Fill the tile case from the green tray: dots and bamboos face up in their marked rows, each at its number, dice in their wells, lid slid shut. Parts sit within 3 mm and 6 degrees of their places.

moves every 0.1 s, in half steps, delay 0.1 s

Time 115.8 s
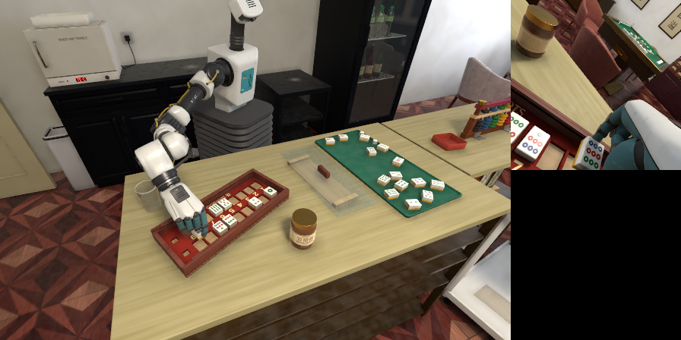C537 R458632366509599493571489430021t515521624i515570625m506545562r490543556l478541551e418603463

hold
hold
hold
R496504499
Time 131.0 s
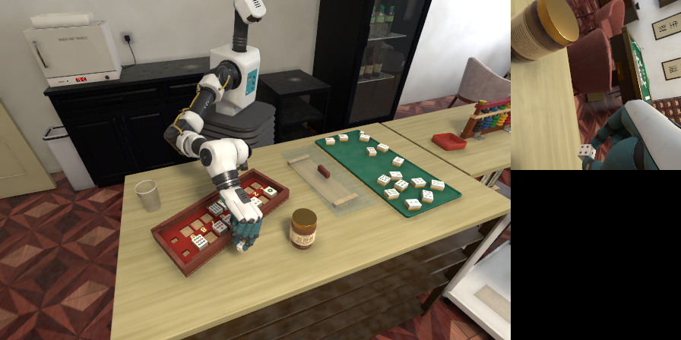C537 R486629349477589459583496445004t515534624i515560626m507546563r490543556l478542551e437605447

R480508490499506501500
hold
hold
hold
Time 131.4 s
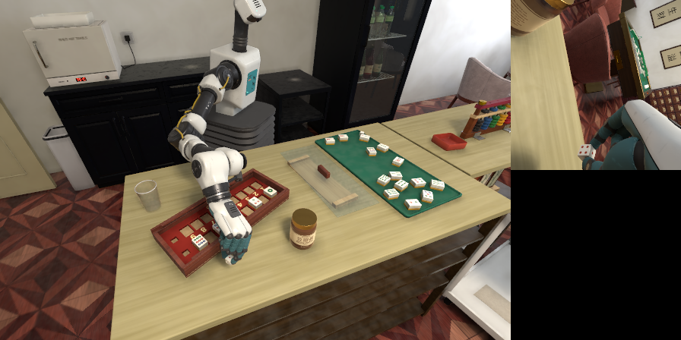C537 R482631346475588460581496442004t515534624i515560626m507546563r490543556l478542551e438606447

hold
hold
R499494504
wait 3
B500501498
B499508487
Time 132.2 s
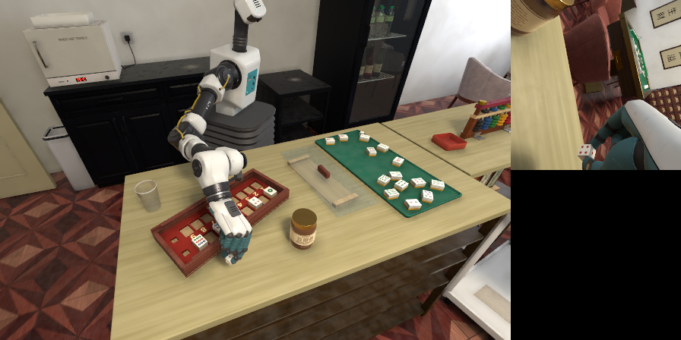C537 R482631346475588460581496442004t515534624i515560626m507546563r490543556l478542551e438606448

B499520470
B499531453
B499535446
B498532450
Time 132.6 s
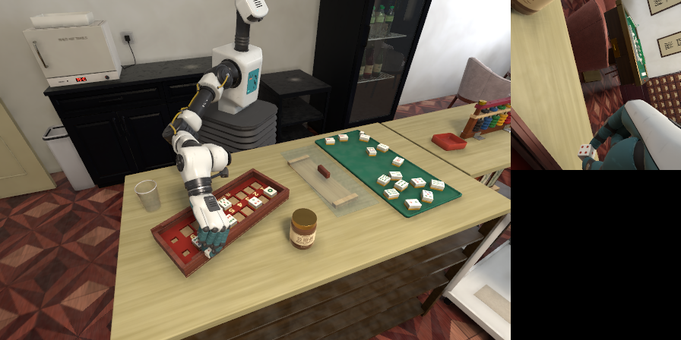C537 R461630355471588463574496433004t515534624i515560626m507546563r490543556l478542551e428605461

B499522466
R497506497
hold
hold
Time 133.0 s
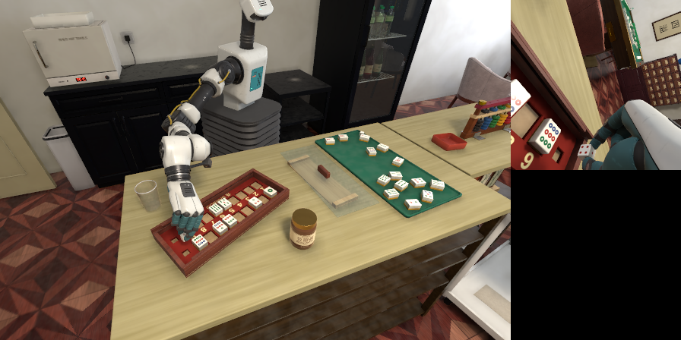C537 R451631361469588465570496429004t515534624i515560626m507546563r490543556l478542551e426606469

hold
hold
hold
hold
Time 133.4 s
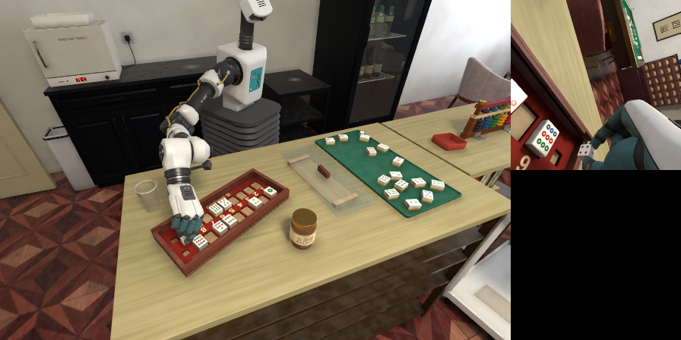C537 R451630361469588465570496429004t515534624i515560626m507546563r490543556l478542551e425606469

hold
hold
hold
hold
R493516505499498499500
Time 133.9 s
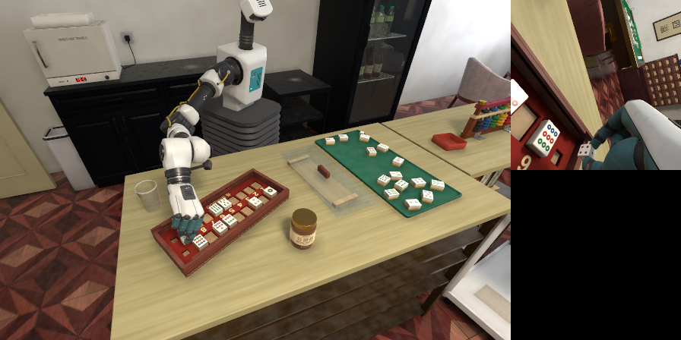C537 R451631361469588465570496429004t515534624i515560626m507546563r490543556l478542551e425606469

R486540503
R485554502497498497500
R492548503
R496536504
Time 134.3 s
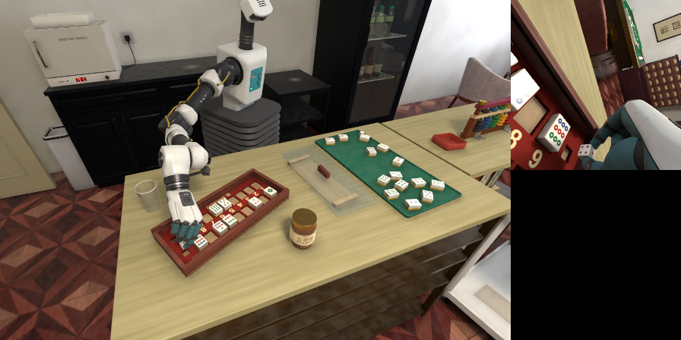C537 R449639360470588463571495430004t515534624i515560626m507546563r490543556l478542551e422607471

R500524506
R500510506
R499502504
hold
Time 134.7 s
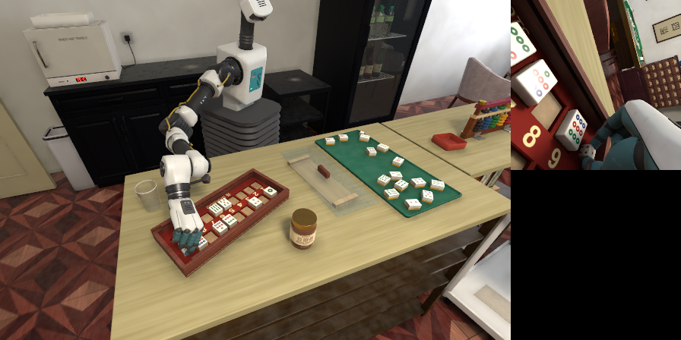C537 R449644361470588463571494430004t515534624i515560626m507546563r490543556l478542551e422609471

hold
hold
Rt501507498i501492498
R500494503t501500500i500499500
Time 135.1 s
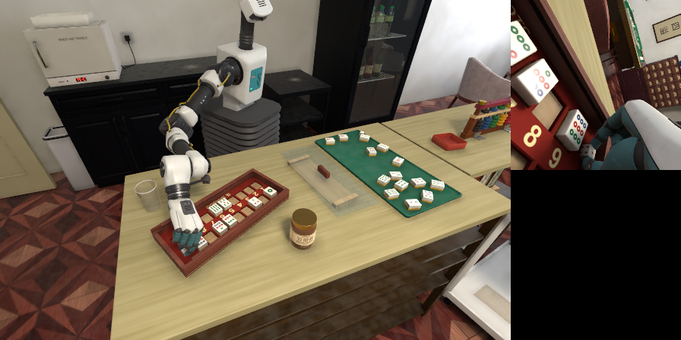C537 R449644360470588463571495430004t515534624i515561626m507546563r490543556l478542551e422609471

R500490503t500498500i500502500
R499488504t500496500i500504500
R500482506t500490500i500510500m500500502r500499502l500499501
R500474506t500482500i500516499m500498507r500496504l501497503
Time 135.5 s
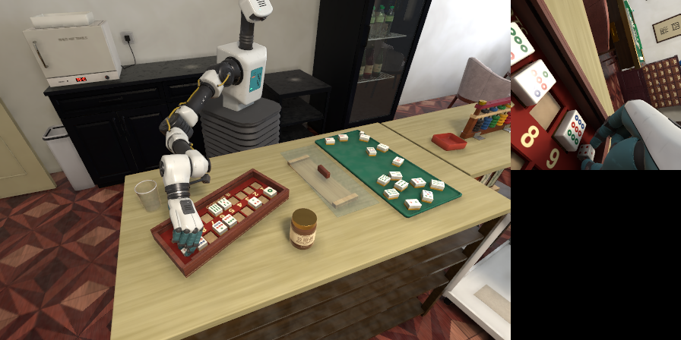C537 R449643360470588463571495430009t515531624i515564626m507546563r490543556l478542551e423608471

R499456504500498500500t500486500m499500506r500499505l501498505
R499438504500496500500i500507500m499500506r500499503
R499414504500488500500m500499505r500501504l500500502
R499398507500480500500m500499504r500501503l500501503
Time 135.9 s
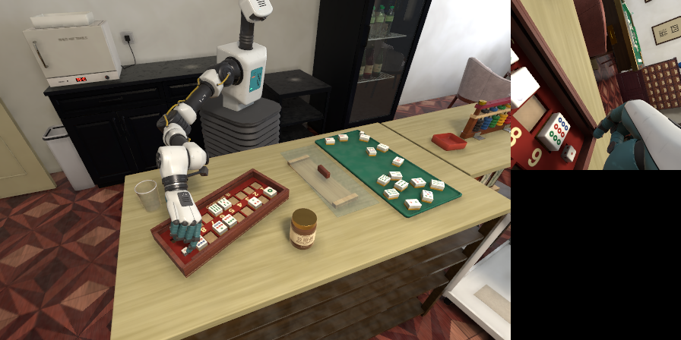C537 R449632360471588462573495432031t515515624i515579626m506544572r490541561l478539556e421603470

R496392507500474500500r500501503
R496394507500474500500m500500501r500500502l500500502
R500398508501476499500
R509398514500476497500r500499501l501500501
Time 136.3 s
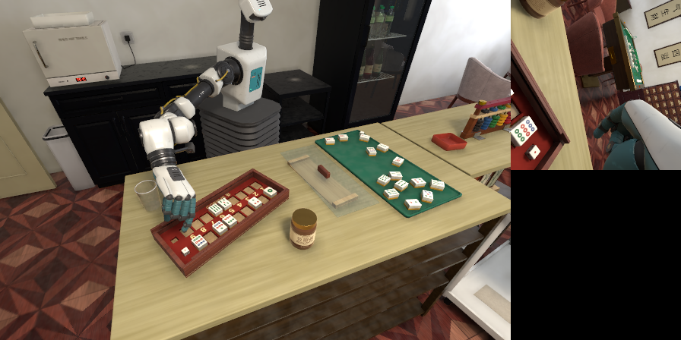C537 R449611360479588458584495446031t515515624i515579626m506544574r490542565l478540558e425596466

R521402522500476500500l501500501
R543412539500474500500r500499501
R569430558500472500500
R585456570500470500500
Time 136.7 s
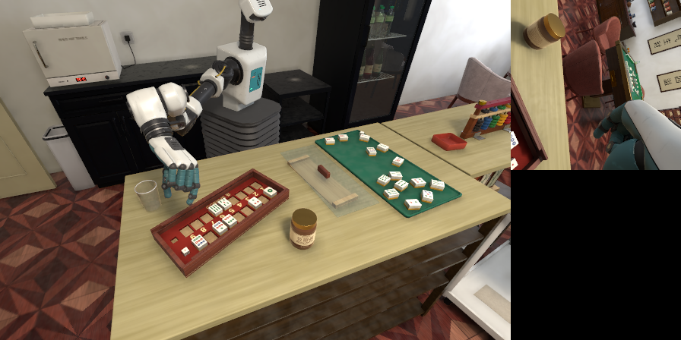C537 R455596365486588455591494459031t515515624i515579626m506544574r490541566l479540559e431593463

R591480575500470500500
R598496576501470499500
R598500576501472499500
R600500578503472497500
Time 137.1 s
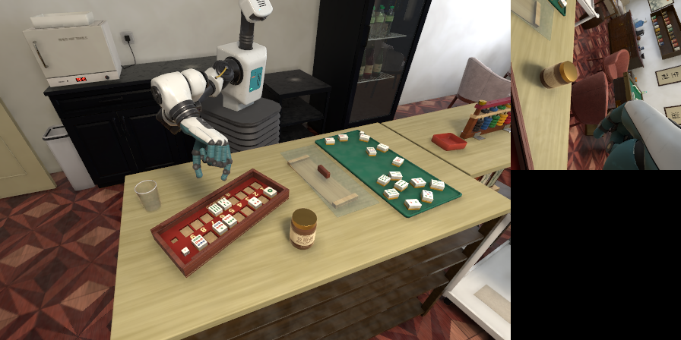C537 R476593381496588453598495481031t515515624i515579626m506544574r490540566l479539559e425593465

R600498578503470497500
R600498578500470497500
R598498573500470497500
R598498573501470499500
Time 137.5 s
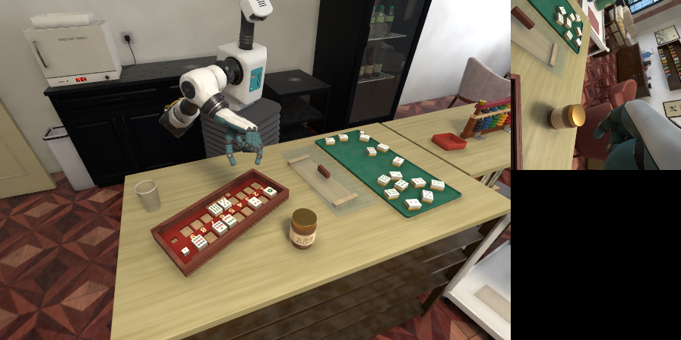C537 R494593393505588453600494498031t515515624i515579626m506544574r490540566l479539559e427596465

R600496575501470499500
R600496575500470500500
R597496575500470500500
R595496573501470499500
